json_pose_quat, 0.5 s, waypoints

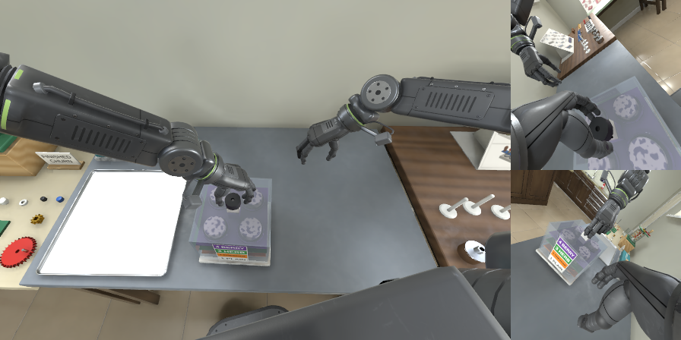R 444 -260 212, 0 0 -100, 19 98 0, 54, tips 12 6 105, 20 72 106, 5 72 106, -9 34 56, -18 32 50. L 385 -31 193, 0 13 -99, -4 99 13, 45, tips 13 -10 105, 20 -68 106, 5 -68 106, -8 -34 54, -18 -33 49. Base. Camera 125 -20 655, 58 -14 -80, -24 -97 0
{"right": {"position": [0.444, -0.260, 0.212], "rotation": [0.001, 0.096, 0.995, -0.001], "gripper": 0.054, "thumb": [0.012, 0.006, 0.105], "index": [0.020, 0.072, 0.106], "middle": [0.005, 0.072, 0.106], "ring": [-0.009, 0.034, 0.056], "little": [-0.018, 0.032, 0.050]}, "left": {"position": [0.385, -0.031, 0.193], "rotation": [0.002, -0.018, 0.998, 0.067], "gripper": 0.045, "thumb": [0.013, -0.010, 0.105], "index": [0.020, -0.068, 0.106], "middle": [0.005, -0.068, 0.106], "ring": [-0.008, -0.034, 0.054], "little": [-0.018, -0.033, 0.049]}, "base": [0.000, 0.000, 0.000]}

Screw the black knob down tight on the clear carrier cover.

{"right": {"position": [0.444, -0.259, 0.212]}, "left": {"rotation": [-0.024, -0.348, 0.935, 0.067], "thumb": [0.013, -0.011, 0.105], "index": [0.020, -0.069, 0.106], "ring": [-0.008, -0.034, 0.056], "little": [-0.018, -0.033, 0.050]}}
